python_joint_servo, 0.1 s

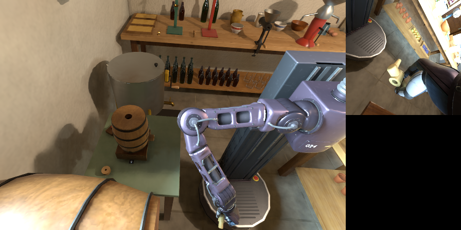R joints 13 91 -57 123 73 -29 -52, 294 -318 70, 18 -29 -94, 18 95 -26, 11, tips 13 22 104, 13 53 105, 5 38 52, -9 35 47, -18 35 43. Torso joints 657. Base. Camera 435 -561 841, -67 5 -74, 2 100 5
arm.servo_j([0.220, 1.590, -1.000, 2.140, 1.280, -0.506, -0.913])
arm.gripper.move(0.011)
arm.move_thumb(0.013, 0.022, 0.104)
arm.move_index(0.013, 0.053, 0.105)
arm.move_middle(0.005, 0.038, 0.052)
arm.move_ring(-0.009, 0.035, 0.047)
arm.move_little(-0.018, 0.035, 0.043)
torso.move(0.657)
base.move(0.000, 0.000, 0.000)

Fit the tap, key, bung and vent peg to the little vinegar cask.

arm.servo_j([0.186, 1.697, -1.048, 2.213, 1.129, -0.537, -0.678])
arm.gripper.move(0.000)
arm.move_thumb(0.015, 0.041, 0.099)
arm.move_index(0.016, 0.034, 0.098)
arm.move_little(-0.018, 0.036, 0.042)
